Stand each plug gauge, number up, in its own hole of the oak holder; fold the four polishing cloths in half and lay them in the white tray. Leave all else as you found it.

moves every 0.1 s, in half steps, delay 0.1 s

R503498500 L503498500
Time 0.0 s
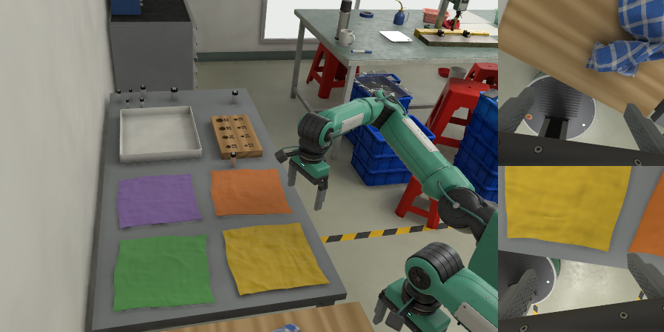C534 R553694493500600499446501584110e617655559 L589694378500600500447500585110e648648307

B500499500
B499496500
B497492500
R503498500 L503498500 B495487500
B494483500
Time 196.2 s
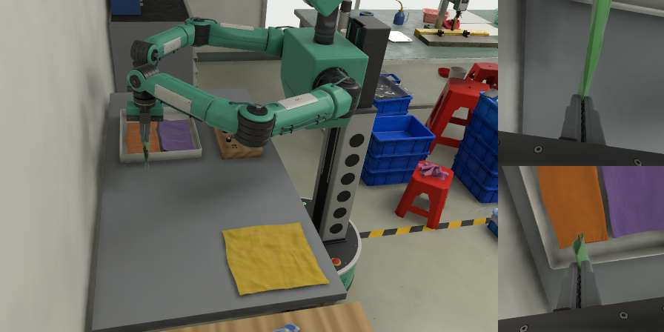C534 R419694606494600499598507521002e461646691 L430694556493600499597507521002e517648512

R469498574499498504500 L471498575
R469498574501498504500 L471498573501500504500
R469498574500498506500 L471498573500498506500
R470498572 L472498571498498506500
R470498572499500504500 L471498573
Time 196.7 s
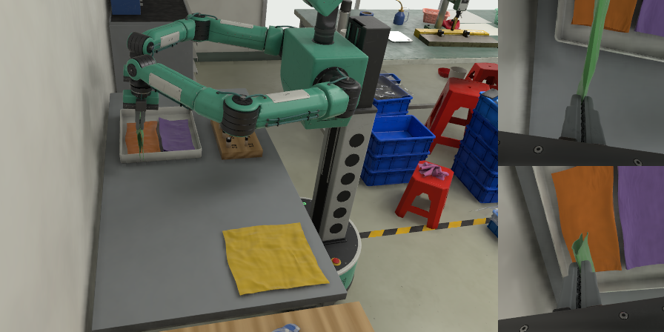C534 R410694626489599498597511522002e460646708 L422694575489599498597511523002e507648524

R469498574499498504500 L471498573499498504500
R467500574499498504500 L470500572498498506500
R463504566500500506500 L463504566498500508500
R457510558500500506500 L459510559500500506500
R455514551500500506500 L458514550500500506500
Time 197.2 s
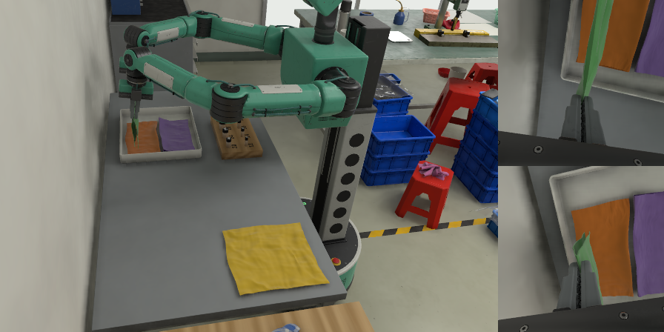C534 R401695644485599497596515523002e462647721 L412695594486599497596515523002e498647541

R459516544498500506500 L460516542
R472520525 L470522524499500504500
R483526507 L481528507
R490526497 L490526497
R495518494 L495518494
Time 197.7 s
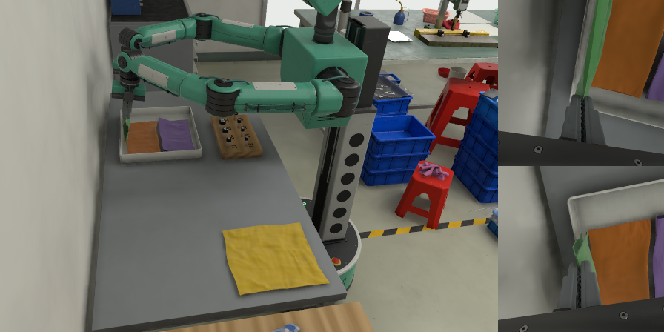C534 R392701652483598496596517523002e463651725 L404702601483599496596517523002e493650554

R499508498 L499508498
hold
hold
R502496499
hold
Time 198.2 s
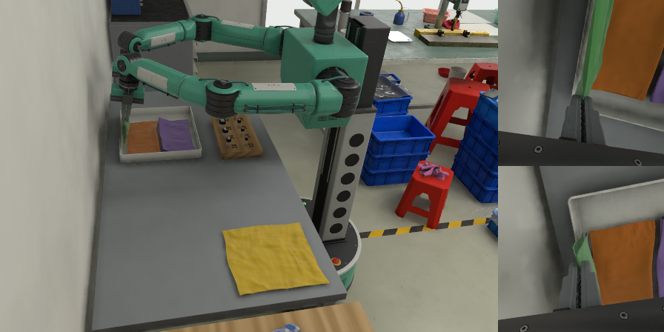C534 R391703652483598496596518523002e463652724 L403703601483598496596517523002e493651555

hold
R503496497 L504498495
R504496495
L506498495
hold
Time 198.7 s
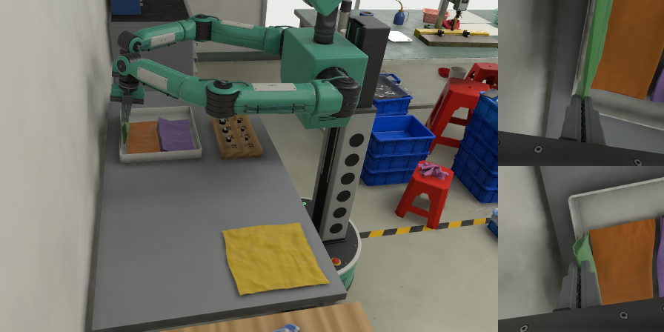C534 R391703651483598496596518523002e463652724 L403703600483598496596517523002e493651555

hold
L502498499
hold
hold
R502498499
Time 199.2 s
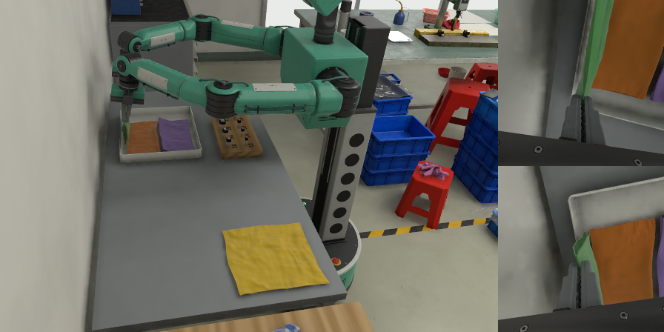C534 R391703651483598496596518523002e463652724 L403704600483598496596517523002e493651554

R502504499 L502504499499498502500
R502510499 L502510499501498504500
R502518499499500502500 L502518499
R506522500499500504500 L507522498
R516524503499500504500 L516524503499500504500
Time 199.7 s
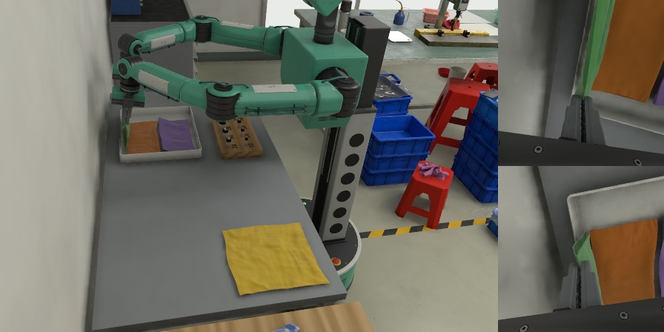C534 R391706651482598496596518523002e463653724 L403707600481598497595519524002e494653553

R526520504498500506500 L526520504498500506500
R532518506498500506500 L532518504498500506500
R534518506498500506500 L534518504498500506500
R532520506498500506500 L532522504498500506500
R532522506500500508500 L532522506498500506500e509504478
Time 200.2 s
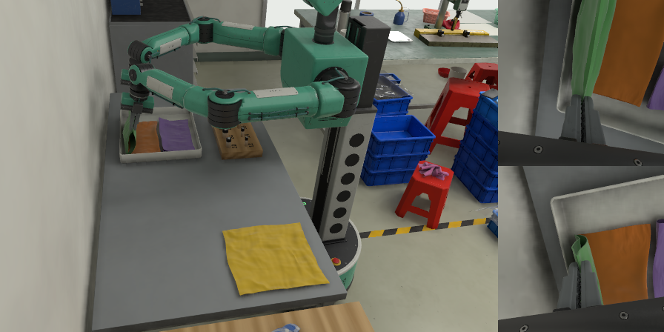C534 R398712652478597494595523522002e464656731 L410712602476597495594524523002e496655547

R532520506500500508500 L532522506500500508500
R532520506498500508500 L532520506500500508500
R530522505498500508500 L530522503498500508500
R530526505498500508500 L528524504498500508500
R527526506498500508500 L528526504498500508500
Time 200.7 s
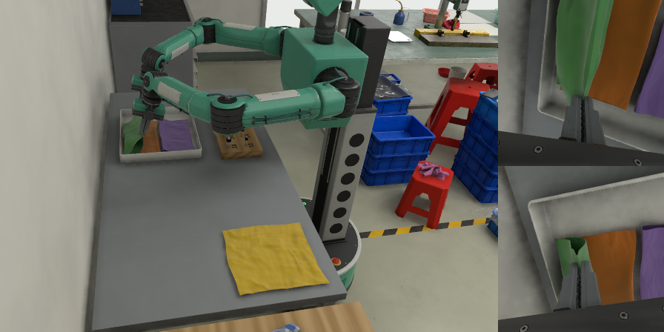C534 R406718654471595493593530522002e467659738 L417719603470595494592531523002e498657540

R526526504498500508500 L528526504498500508500
R528526504500500508500 L528526504498500508500
R528526504500500508500 L527528502498500508500
R524522505498500508500e507506512 L525524501500500508500
R522520505498500506500 L522520503500500506500
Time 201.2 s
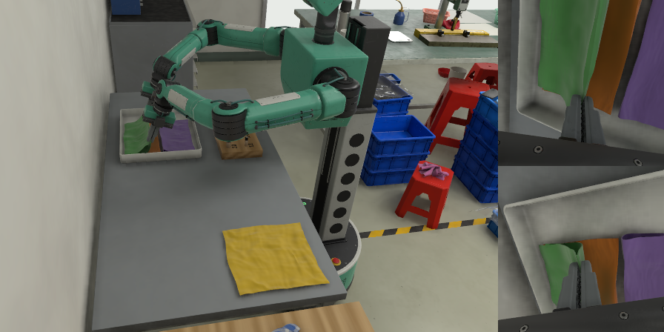C534 R412725655464593491590537521002e470663744 L424726605463593492590537522002e500660536

R520516504498500506500 L520516502498500506500
R518514503 L516514501
R512508502499500504500 L512510502
R508504500 L511506499499500502500
hold
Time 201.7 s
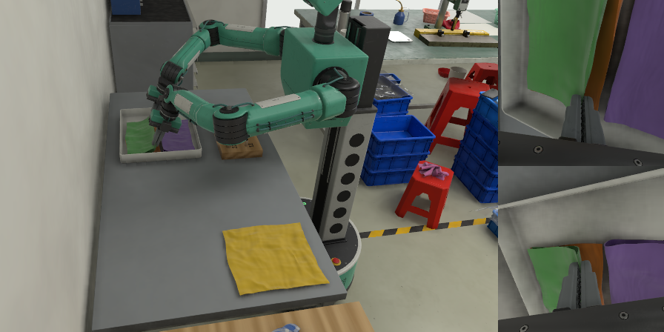C534 R416730656461591490589541521002e472664747 L428730606460591492589541522002e501662534

R504498499
hold
hold
R502498501502500501522 L500498500500498500522
L500496500
R504492501501498502500 L504492499498500501500
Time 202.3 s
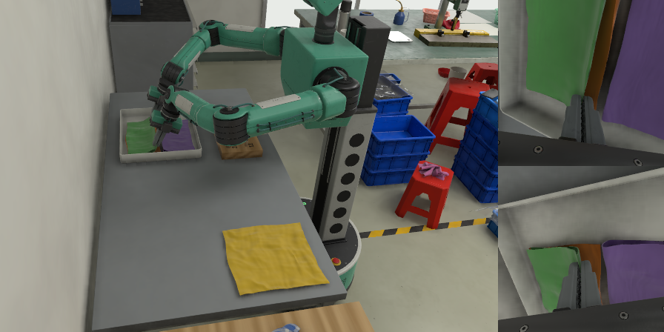C534 R416730656461591490589541521006e472664747 L428731606460591491589541522008e501663534

R510484501 L510484501
R516476503501500498500 L516476503501500498500
R518470501502500494503 L520470504502500492503
R518462501504500489500 L520464502504500489500
R516458501505500485507 L516458501505500485507
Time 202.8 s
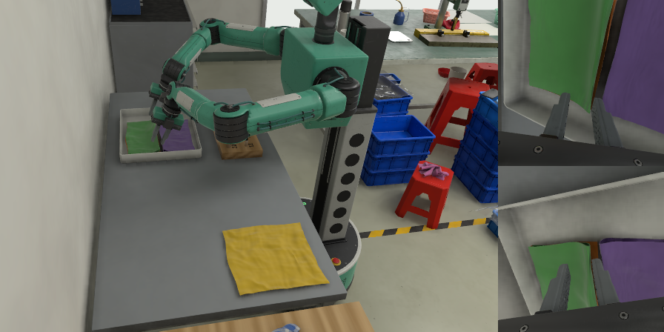C534 R419726657462592491589539522027e472662748 L430726606462592491589539522027e501660534

R512454502506500481500 L512454502505500483500
R508456500506500481508 L510454503504500480508
R506462500506500481500 L506462502504500480500
R504468501505500483505 L504468499503500482505
R502474499503500484500 L502476499505500485500
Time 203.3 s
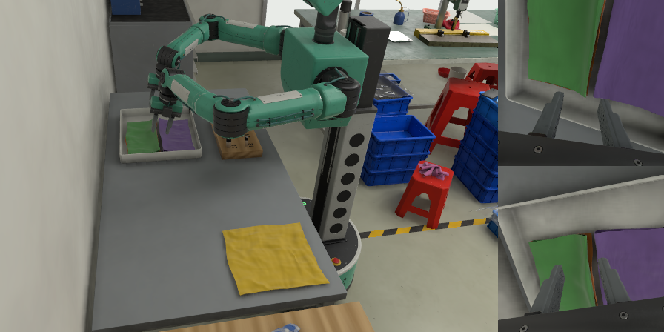C534 R421715657477597495594524523042e471657746 L433716607477597495594524523042e501656535

R502478499502500488503 L502480499504500489503
R502484499502500492500 L502484499502502492500
R502490501504500495500 L502488501502500494500
R502494499
L502498499
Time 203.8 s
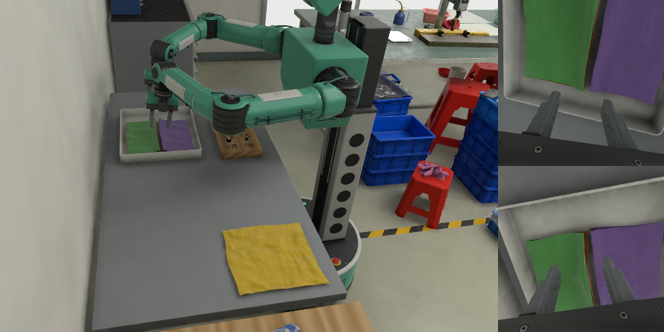C534 R421711657487599497596514524050e469655743 L433711607487599497596514523051e500654536

L503498497
hold
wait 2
R502498501
R502500501
hold
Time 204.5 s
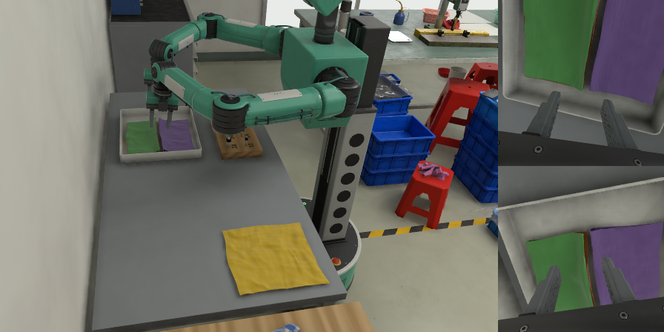C534 R421711657487599498596513524050e469655743 L433711607487599497596513524051e500654536

hold
hold
B500503500
B500510500
B500522500
B500534500
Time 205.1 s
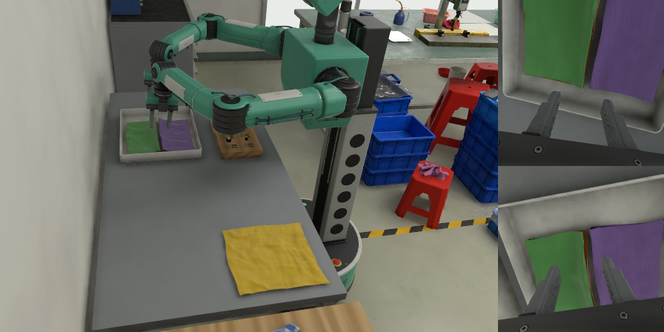C534 R421711656487599497596513524050e470655741 L433711605487599497596513524051e500654535

B500545501
B500553501
B500559501
R501498502 B500565501
B501568501
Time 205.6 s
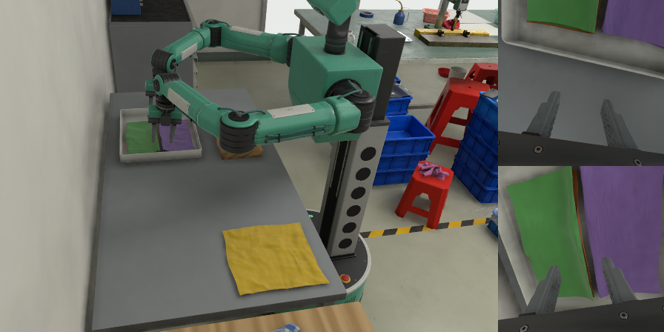C534 R428711629487599497596513524050e475655718 L440711578487599497596513524051e506654511

B501568501
B500567501
B500564501
B500558501
B500551502
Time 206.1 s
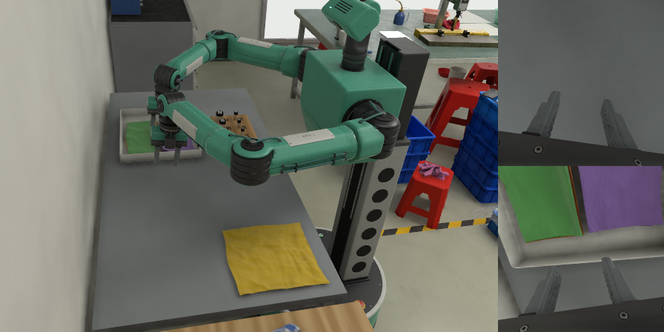C534 R436711595487599498596513525050e483655684 L449711544487599497596513524051e515654477

B500541501
B500530501
B500519500
hold
hold
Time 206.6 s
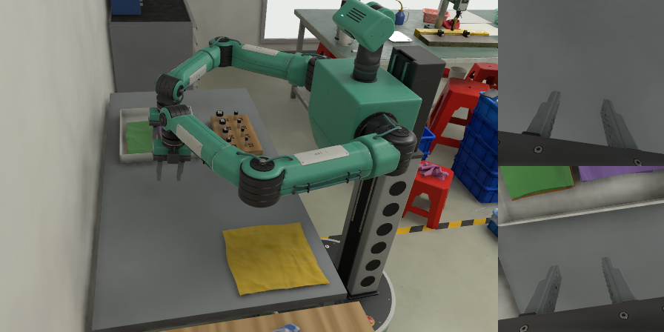C534 R441711577487599498596513525050e488655664 L453711527487599498596513525051e520654458

R503500503 L503498503 B500500500
R516498490 L516498488
R532496470501500498500 L532498470501500498500
R553496452 L552498454
R569498442501500496500 L569498442501500496500
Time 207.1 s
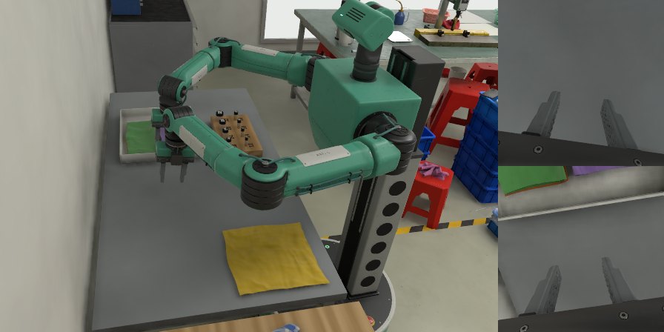C534 R445711574488599498596512525050e487655663 L457711524488599497596513525051e522654454

R576500440 L577498436501500496500
R577498436501502496500 L577498436501502496500
R577500436501502496500 L577500436502502494500
R577500436499500496500 L576500438
R576500438499500496500 L576500438499500496500
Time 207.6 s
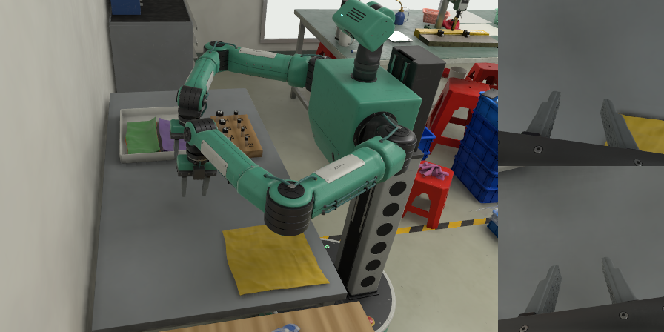C534 R464711558491600499597509524050e484655652 L476711507491600499597509524051e535655435

R576498440501500496503e485498441 L576498438499500496503
R576498438501500496500e484496436 L576498438500500494500
R576498438499500496500 L574498437
R576500438499500496500 L576500438500502494500
R576498438501500496500 L576498438
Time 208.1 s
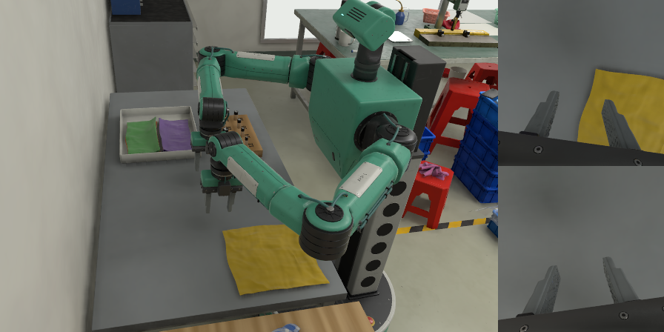C534 R483711542495600499597505524053e480655637 L496711491494600499597506524054e553655419

R576498440501502496500 L576498440501500496500
R576500440499502496500 L574498437501500496500e587496456
R576500440499500496500 L576498438500500494500e587496462
R574500439499500496500 L575498442e590500467
R574504439 L575504442499500496500e598504470
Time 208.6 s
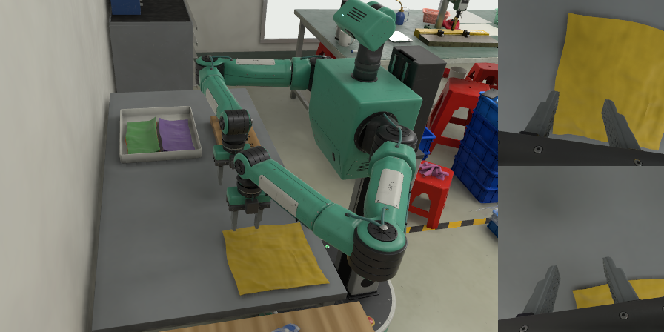C534 R503711525498600500597502523053e479656617 L515711474498600500597502523054e576655407

R573508441499500497500 L573510441e600502477
R573518441 L571518441
R570524444 L568524444
R562526450500500500500 L559524452
R551520459 L551520459
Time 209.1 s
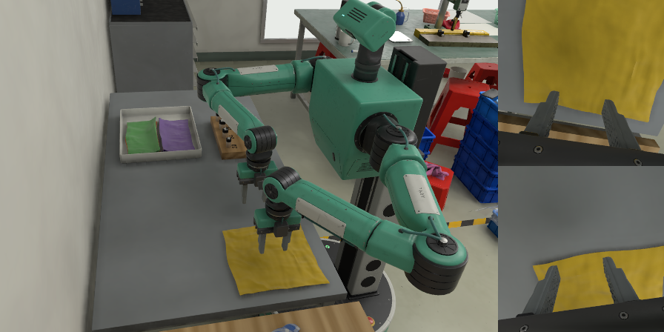C534 R522715509500600500597500523053e483659596 L534716458500600500597501523054e604656401

R536514472 L536512472
R524508484 L524506484
R510504495 L513502493
R504500499 L504500499500500500500
hold
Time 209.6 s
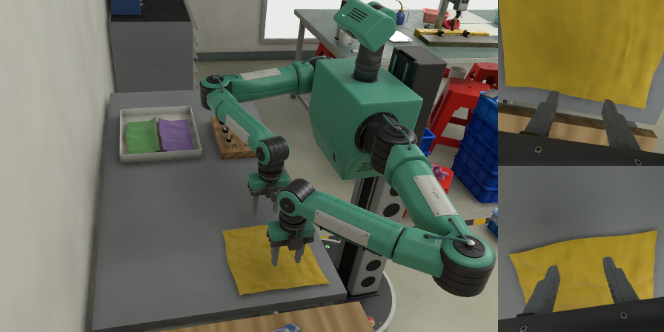C534 R529719503500600500597500523053e486661586 L541718452500600499597500523054e618657401

hold
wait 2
R501498504 L499498504
R500498506 L498498506
hold
hold
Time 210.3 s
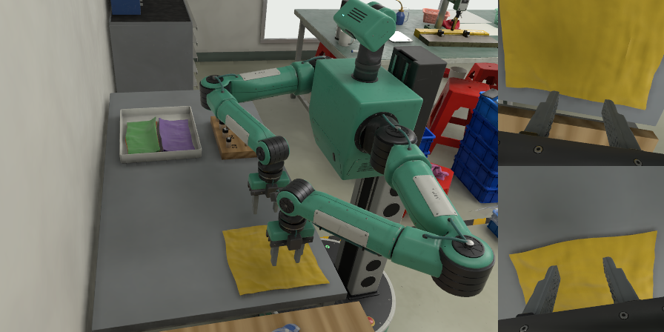C534 R529718503500600500597500523053e486661586 L540719453500600500597500523054e617657401

hold
R504514499 L504514501
R505532497 L504532501
R505540497 L504540499
R505538497 L504540499
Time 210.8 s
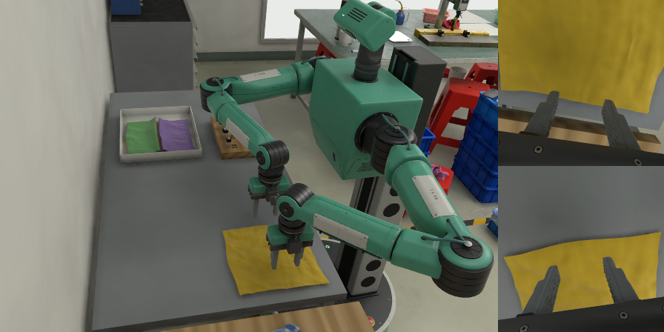C534 R529723503500600500597500523053e486663585 L541723453500600500597500523054e617657401

R504538499 L504538501
R504538501 L501540503
R502538501 L501540503
R502538501 L501538503
R501526503 L501526503502500501500
